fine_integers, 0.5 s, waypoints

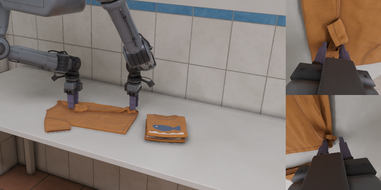R 440 -91 835, 0 0 -100, 92 38 0, 34. L 259 146 834, 0 0 -100, -92 -38 0, 38. Base. Camera -864 -1082 1552, 75 54 -37, 60 -80 4
43954,-9104,83498,17440,26103,29,3426,25858,14585,83393,26104,-17439,-54,3827,0,0,0

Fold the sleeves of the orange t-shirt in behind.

43959,-9106,83502,17441,26101,28,41,25877,14587,83420,26103,-17437,-64,27,3,9,1
